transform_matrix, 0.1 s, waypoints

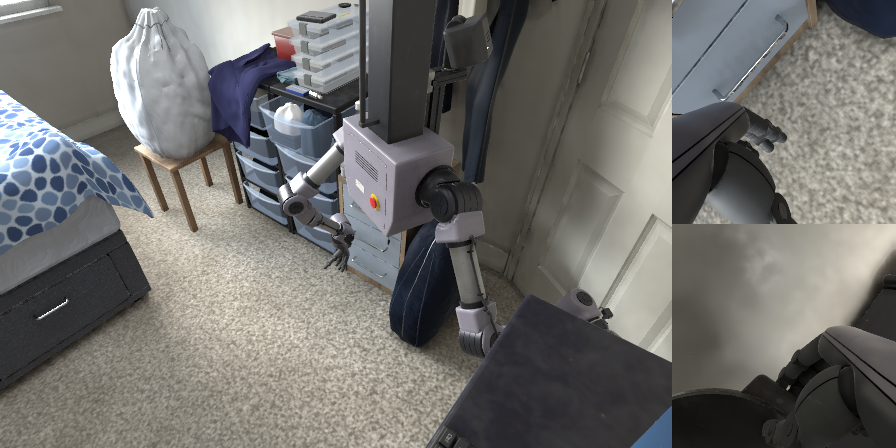R 306 -666 570, -6 -65 -76, -8 -76 65, 25, tips 15 27 125, 22 67 125, 5 67 125, -11 40 67, -27 37 60. L -66 322 268, -65 -13 -75, -72 -23 66, 96, tips 15 12 123, 26 -105 124, 5 -106 125, -16 -106 122, -40 -102 103. Base. Camera -558 -842 1579, 31 70 -64, 90 -44 -4
right matrix: 0.995 -0.081 -0.064 0.306 -0.103 -0.755 -0.647 -0.666 0.004 0.651 -0.759 0.570; gripper: 0.025; thumb: 0.015 0.027 0.125; index: 0.022 0.067 0.125; middle: 0.005 0.067 0.125; ring: -0.011 0.040 0.067; little: -0.027 0.037 0.060
left matrix: 0.257 -0.715 -0.650 -0.066 -0.965 -0.226 -0.133 0.322 -0.052 0.661 -0.749 0.268; gripper: 0.096; thumb: 0.015 0.012 0.123; index: 0.026 -0.105 0.124; middle: 0.005 -0.106 0.125; ring: -0.016 -0.106 0.122; little: -0.040 -0.102 0.103
base: 0.000 0.000 0.000

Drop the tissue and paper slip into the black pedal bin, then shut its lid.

right matrix: 0.994 -0.086 -0.071 0.318 -0.111 -0.760 -0.640 -0.594 0.001 0.644 -0.765 0.560; thumb: 0.015 0.027 0.124; ring: -0.012 0.040 0.066; little: -0.027 0.038 0.059
left matrix: 0.256 -0.718 -0.647 -0.066 -0.965 -0.229 -0.127 0.324 -0.057 0.657 -0.752 0.268
base: -0.001 0.000 0.000
